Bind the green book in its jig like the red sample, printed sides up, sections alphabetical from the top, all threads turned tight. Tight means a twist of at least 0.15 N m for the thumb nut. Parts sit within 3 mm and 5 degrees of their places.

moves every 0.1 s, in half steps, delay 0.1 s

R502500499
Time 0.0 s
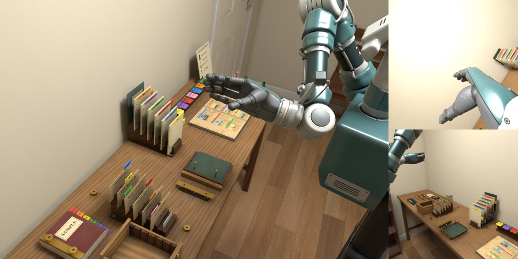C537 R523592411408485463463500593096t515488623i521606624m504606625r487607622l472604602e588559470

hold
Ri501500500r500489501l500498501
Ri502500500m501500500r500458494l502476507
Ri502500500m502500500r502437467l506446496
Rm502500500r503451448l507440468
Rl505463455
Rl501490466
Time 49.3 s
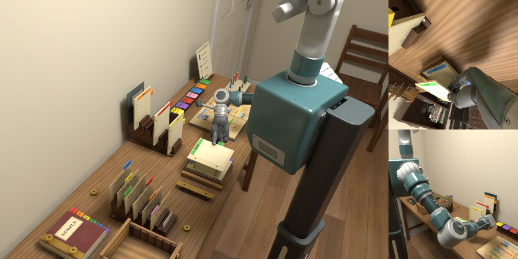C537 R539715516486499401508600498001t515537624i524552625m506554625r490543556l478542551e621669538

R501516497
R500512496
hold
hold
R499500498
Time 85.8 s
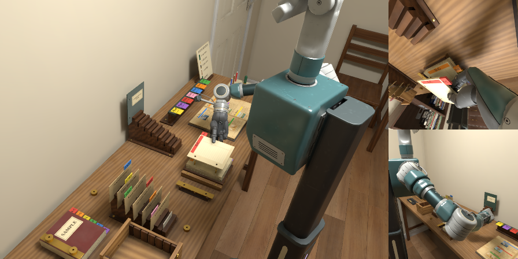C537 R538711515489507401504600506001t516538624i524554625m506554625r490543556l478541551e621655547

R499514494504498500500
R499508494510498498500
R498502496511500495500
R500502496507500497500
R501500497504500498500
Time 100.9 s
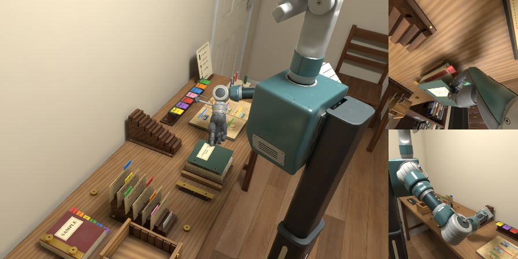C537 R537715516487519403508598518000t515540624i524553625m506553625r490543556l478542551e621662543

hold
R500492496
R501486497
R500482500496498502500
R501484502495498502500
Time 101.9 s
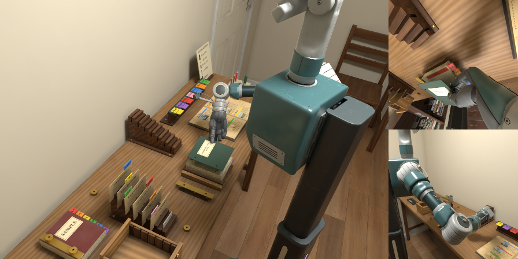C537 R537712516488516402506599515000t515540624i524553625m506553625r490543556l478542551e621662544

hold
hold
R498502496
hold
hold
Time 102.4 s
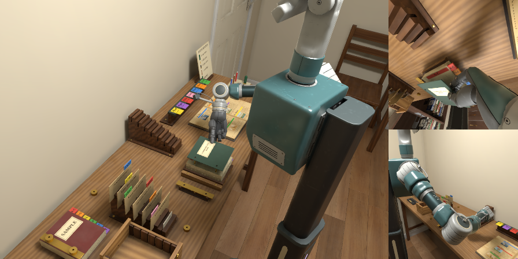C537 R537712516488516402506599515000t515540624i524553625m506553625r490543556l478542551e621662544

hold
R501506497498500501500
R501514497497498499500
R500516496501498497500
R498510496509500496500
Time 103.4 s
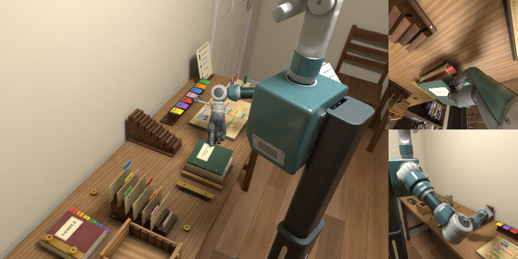C537 R537716516490520403509598520000t515540624i524553625m506553625r490543556l478542551e620662543

hold
R499498498
hold
hold
hold
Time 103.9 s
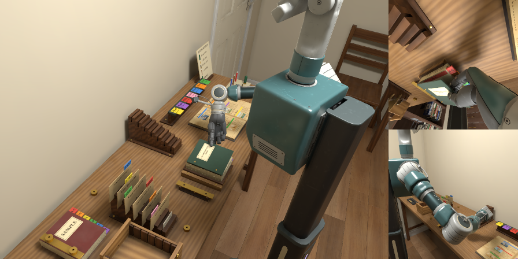C537 R537715516489521403509598520000t515540624i524553625m506553625r490543556l478542551e620662543

R501498497504500500500
R500498496510500502500
R500498496519498503500
R500498496526498504500
R498498496530498504500
R498498496528498505500
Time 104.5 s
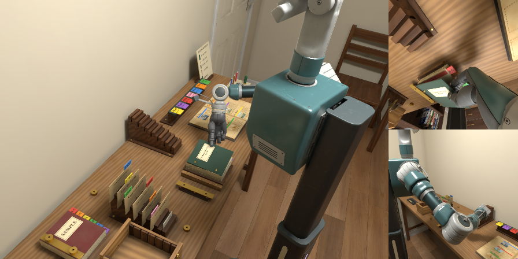C537 R537716515490531406507595531000t515540624i524553625m506553625r490543556l478542551e621661544

R499498498524498505500
R499498498517500503500
hold
Rm500495497
hold
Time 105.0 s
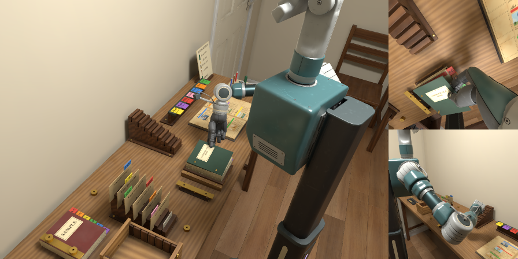C537 R536716515489547412504588547000t515540624i524554625m506554626r490543556l478542551e623659545

hold
R499502498t501507498i499497499m500497499
R499504498t500499500i500499500m499500500
R501504497i500501500m500501500
Rt500499500i500502500m500502500
R500500496t500499500i500503500m500502500
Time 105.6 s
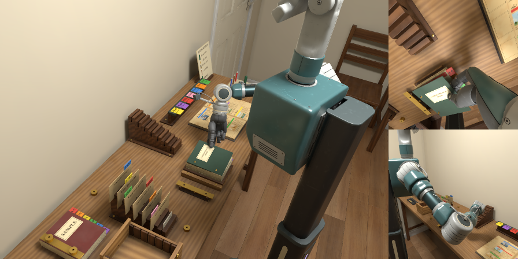C537 R537717516489547412504588547002t515538624i524555626m506555626r490543556l478542551e623659545

Rt500497500i500503500m500503500
Rt500495500i500504500m500505500r500498503l500499503
Rm500505500r500499503
Rm500505500r500498507l501498506
Rm500505501r500499505
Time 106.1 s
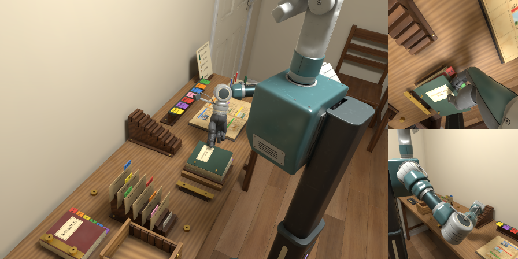C537 R536717515489547412504588547010t515534624i524560626m506558625r490542558l478541553e623659545

Rm500505501r500500503l500500503
Rr500500502l500500502
Rr500500502l500500502
R502500499
R504504505r500499501
R507508512r500499501
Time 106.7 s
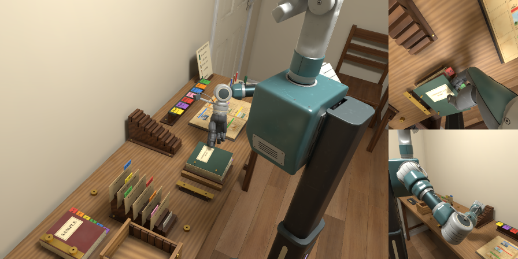C537 R537717516489547412504588547013t515533624i524561626m506562625r490541565l478539559e623659545

R510510517
R515510528
R519508538m500501501
R521498543503496503500i500501500
R520480539507492506500m500499500
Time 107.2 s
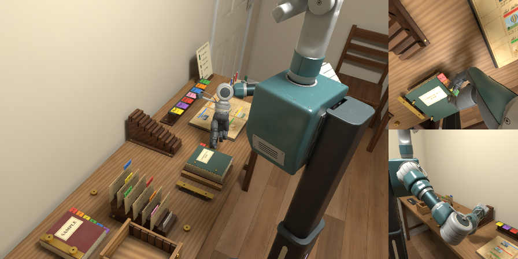C537 R540719523489547412504588547014t515533624i524560626m506563626r490540566l478540559e625658545

R511464526520482515500m500498499
R503454507533470525500t500498500i500502500m500500499
R495456489541462534500t500492500i500507500m500506500
R494466481542460536500t500490500i500509500m500509500
R492480473542458536500
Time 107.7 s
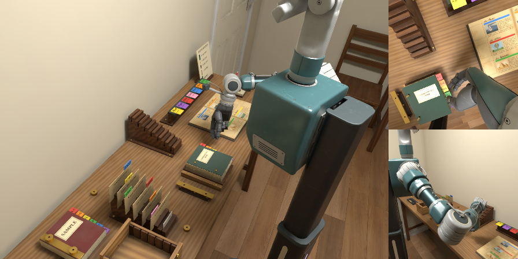C537 R542711527497566425476573564022t515528624i524565625m506565625r490540566l478540559e632652546

R491492469542458536500
R491498465542460536500
R493500464542460536500
R493500464542460536500
R494502466544460535500
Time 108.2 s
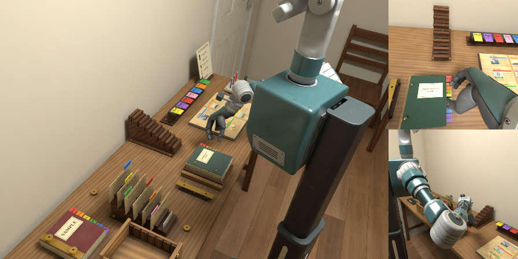C537 R540710521495588453434533568032t515523624i524570626m506571625r490540566l478540559e639650544

R493502464542460536500
R493502464541458534500
R492504462540456531500
R489506461536454528500e513504490
R487506455532452523500e505504496
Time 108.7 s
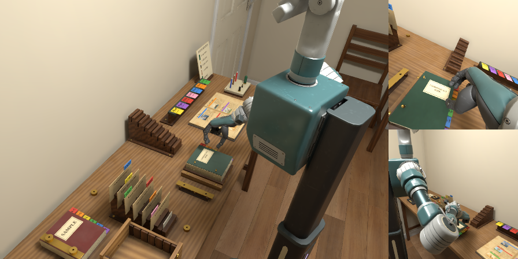C537 R538711514482596480412493546033t515523624i524570626m506571625r490540566l478540559e645652540

R485506452530450518500e496504502
R484506448525446513500e484502507
R480508445522444510500e471498517
R479508444518442505500
R477510438515438500500
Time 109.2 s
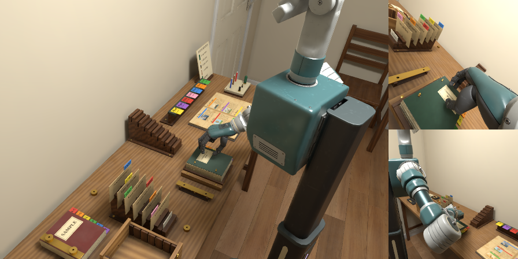C537 R533713502473596494404472494033t515523624i524570626m506571625r490540566l478540559e642653541

R473508433514436492500
R471508430514436487500
R472508427515434485500
R472510427514434483500
R472510427514434483500
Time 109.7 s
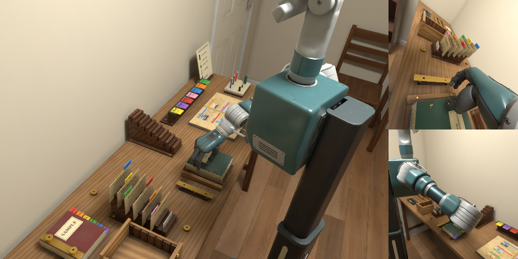C537 R527716485484599494421484441033t515523624i524570626m506571625r490540566l478540559e616649551

R473510429514434483500
R477516438513444485500
R483526451509458490500e375460474
R493532470504476494500e427486478
R499530487501490497500e470504487
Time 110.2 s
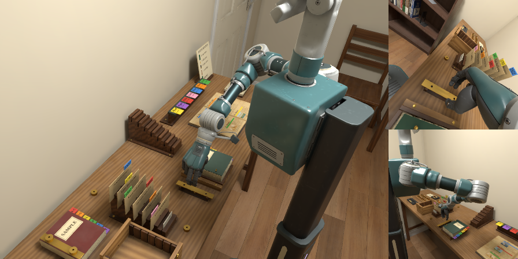C537 R521721470498600500456499410033t515523624i524570626m506571625r490540566l478540559e576636551

R502520495
hold
hold
R498500496
hold
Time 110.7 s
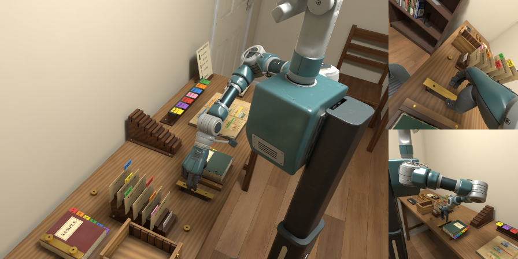C537 R521724470499600500457499410033t515523624i524570626m506571625r490540566l478540559e573637549

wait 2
R503512497496500502500
R502526495493498503500
R503532497
R501526497496500502500
R500518496
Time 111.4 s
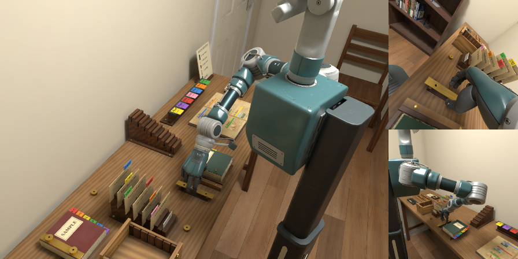C537 R521728469497600497458496409033t515523624i524570626m506571625r490540566l478540559e573640549

R500512496
hold
R499502498
hold
Rt500505500i500494500m500496500
hold
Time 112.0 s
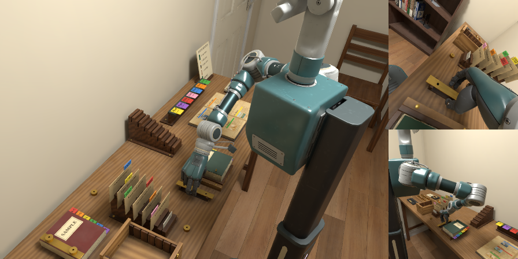C537 R521731469497600496458495410033t515523624i524570626m506571625r490540566l478540559e573642548

Ri500494500m500496500
Rt500504500i500494500m500496500
Rt500504500i500494500m500496500
Rt500499500i500499499m500495500
Rm500495500
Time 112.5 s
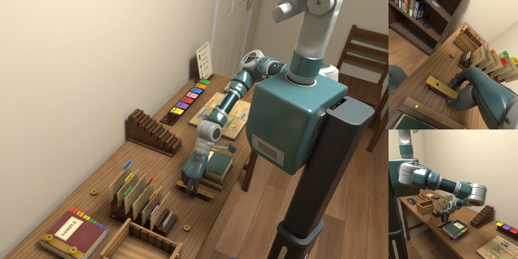C537 R521731469497600496458495410020t515528624i524562626m506564625r490540566l478540559e573642548

R501500497t501502500i499497500m500501500
Rt501509498i499495499m500500499r500500499
Rt501513497i499493498m500498498r500500497l500500498
Rt501513497i499493498m500495498l501500497
Rr500500497
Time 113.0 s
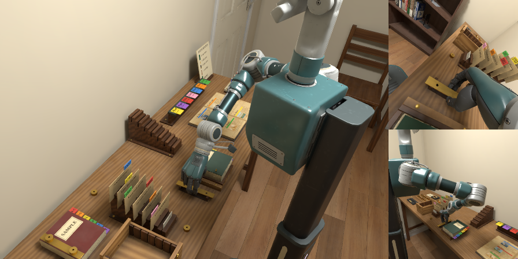C537 R521731469497600496458495410018t515529624i524561625m506563625r490540565l478540559e573642548

Ri499493498r500500497l501501498
Ri499492498r500500497l500500498
hold
Rr500500497l500500498
hold
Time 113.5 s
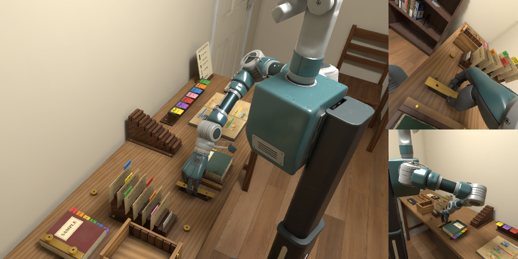C537 R521731469497600496458495410017t514529624i524561626m507562625r490540560l479540555e573642548

Rr500501498l500501498
R501496497
R501490497
R499476498t502512497r499501499l500501498
R499462498
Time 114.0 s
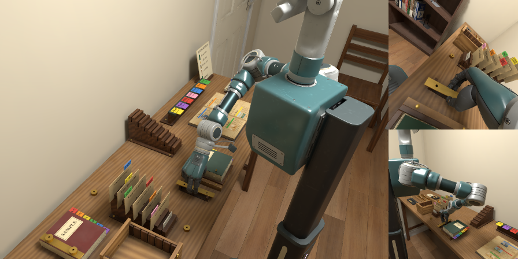C537 R521730469497600496458495410017t514529624i524561626m507562625r490541558l478541552e573641549

R503446503
R509438516r500501499
R520444541
R532458567
R538468582499500498500
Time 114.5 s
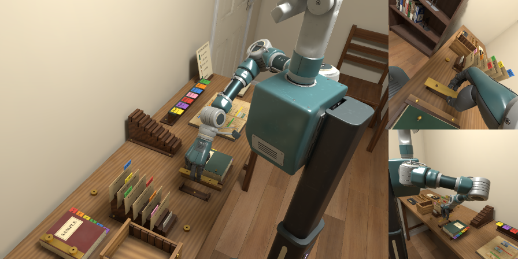C537 R523718473497600496458495409017t514529624i524561626m507562625r490542556l478542551e578632553

R537474580
R526490554
R516508526
R504512505
hold
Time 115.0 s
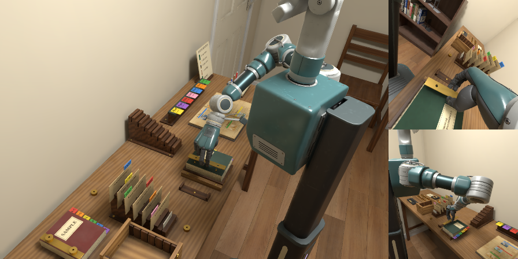C537 R531714490497600495458494410017t514529624i524561626m507562625r490542556l478542551e595627558

R499500498
hold
hold
hold
R498500496502502499500e494492501
R498502496
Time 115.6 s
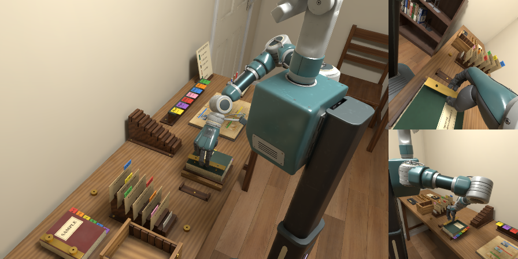C537 R531715490497600495458495409017t514529624i524561626m507562625r490542556l478542551e595628558

R498504495503506497500
R498506495503508497500
R498506495503508497500t503512497i498492497m499497499r500501499
R498510496503506497500
R498514496
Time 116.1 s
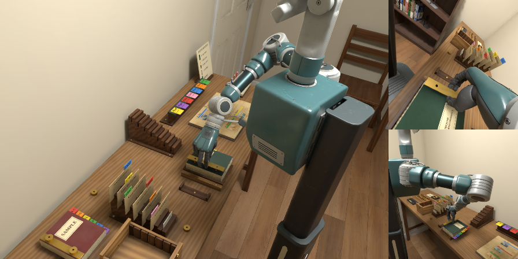C537 R530716490499600497454497411017t515529624i524561626m507562625r490542556l478542551e592626557

R498516496
R500514496500502500500
R501508497
R501504497
hold
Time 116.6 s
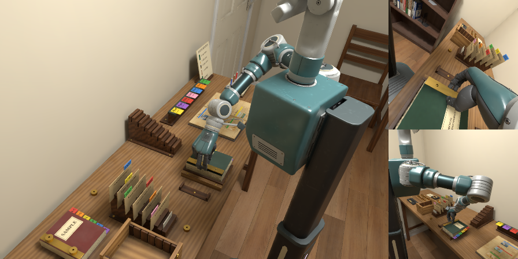C537 R530719490500600498451498413018t515529624i523561626m506562625r490543556l478542551e591628557

hold
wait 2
Rt501506499i500496499m500498500
Rt500499500i500499500m500499500
R501502497i500501500m500501500
Rt500498500i499501500m500502500
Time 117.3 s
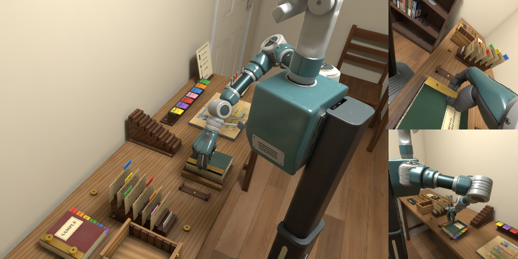C537 R530719490501600498451498413019t515528624i524562626m506563626r490543556l478542551e591628557

Rt500498500i499502499m500502499
Rt500496500i500503499m500503499
Rt500493500i500508500m500505500r500499504l500499503
Rt500492500i500506500
Rr500498506l501498506
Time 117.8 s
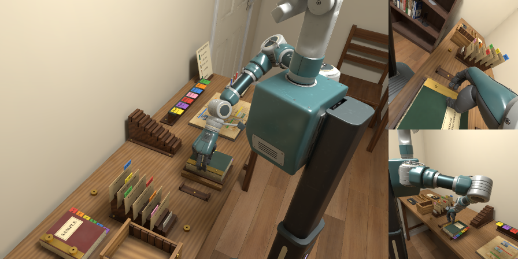C537 R530719490500600498451498413025t515526624i523566625m506567625r490542556l478541551e591628557

Rt500495501r500499504l500499504
Rt500496501r500500504l500500503
Ri501500500r500500502l500500502
Rr500500502
Rr500500502l501500501
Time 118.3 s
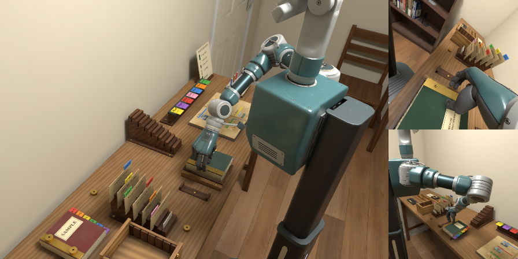C537 R530719490500600498451498413033t515521624i524570625m506570625r490541564l478540558e591628557

Rr500500502l501500501
Rt500498500r500499501
Rt500498501l500499501
Rt500499501
hold
R501500497
R501494497
R501482497
R498460496t500501499e506474504
R498442496t500503499e511462506
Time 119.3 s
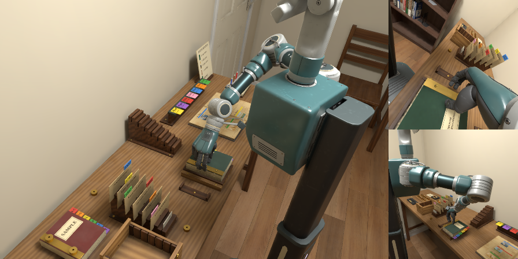C537 R530718490501600498451498413034t515521625i524570625m506570625r490540566l478539559e592627557

R498428496e516454506
R500426496
R500440496
R501460497
R501480497
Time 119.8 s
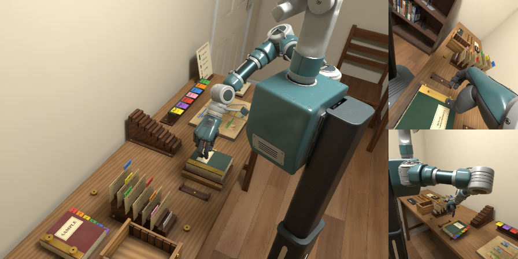C537 R530702490500600498451498413031t515524624i524570625m506570625r490540566l478539559e595617558

hold
hold
hold
B502504500
B507514500
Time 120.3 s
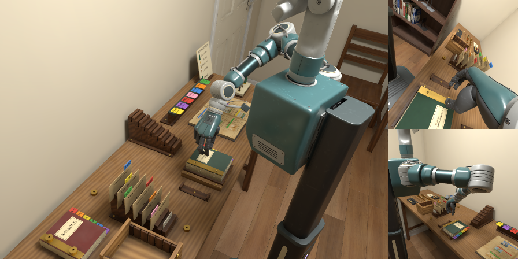C537 R530699490500600498451498413031t515524624i524570625m506570625r490540566l478539559e596616558

B515529500
B522542500
B525548500
B523545500
B517533500
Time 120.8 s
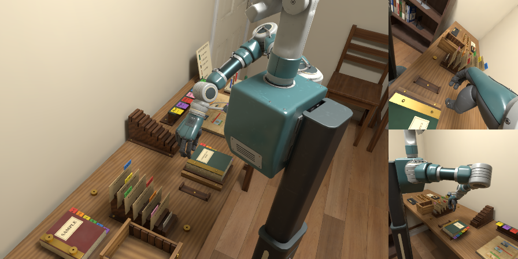C537 R514700485501600498451498413031t515524624i524570625m506570625r490540566l478539559e579616554

B509517500
hold
hold
hold
hold
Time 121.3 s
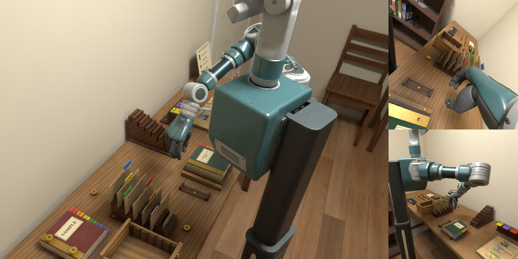C537 R505699482500600498451498413031t515524624i524570625m506570625r490540566l478539559e571616551

hold
hold
hold
hold
R482502495500500504500t500499500i500501500m500501500
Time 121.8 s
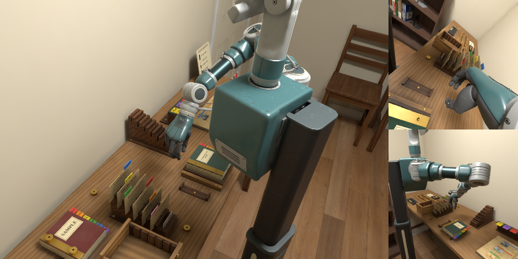C537 R505699482500600498451498413031t515524624i524570625m506570625r490540566l478539559e570616551

R457504491502498510500
R422510486504496518500
R395512485504496524500e433520486
R381514483504496529500e423526479
R378514482505496531500e426532476
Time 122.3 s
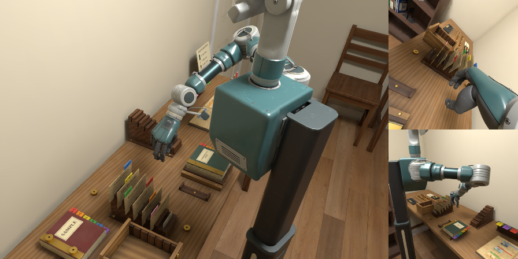C537 R488701480487599499454494411033t515523624i524570625m506571625r490540566l478539559e561619549

R379518479503496527500e426536471
R380518476503496523500
R381524469503496512500
R385530463502498499500
R386536454502498484500
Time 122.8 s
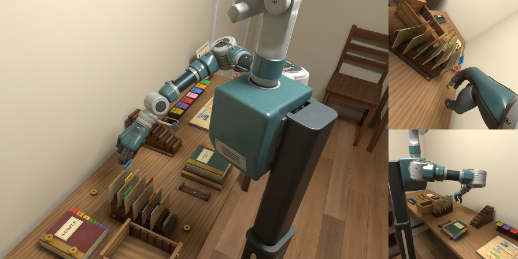C537 R457706475471596501459489410033t515523624i524571625m506571625r490540566l478539559e541628541

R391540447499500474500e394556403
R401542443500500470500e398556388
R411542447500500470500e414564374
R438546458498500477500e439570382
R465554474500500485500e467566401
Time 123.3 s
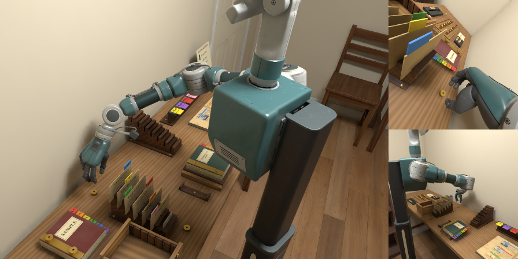C537 R434716464492600501458497409033t515523624i524571625m506571625r490540566l478539559e516643516

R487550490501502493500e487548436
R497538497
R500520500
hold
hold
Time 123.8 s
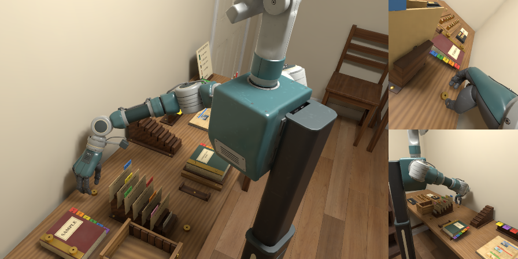C537 R429727460499600500457500410033t515523624i524571625m506571625r490540566l478539559e512653501

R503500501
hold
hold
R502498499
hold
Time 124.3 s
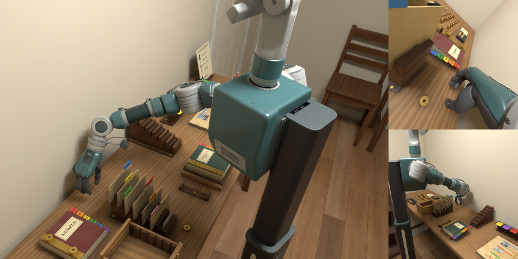C537 R429727460499600500457500410033t515523624i524571625m506571625r490540566l478539559e512653501

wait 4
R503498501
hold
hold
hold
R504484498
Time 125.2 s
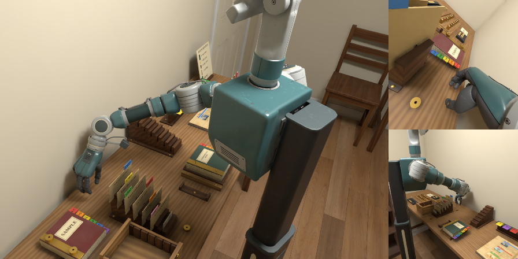C537 R429727461499600500457500410033t515523624i524571625m506571625r490540566l478539559e512653501

R511470500500498500500
R541462508500494500500
R573470518500490500500
R591480523498488501500e564508581
R586494521498490501500e564514566
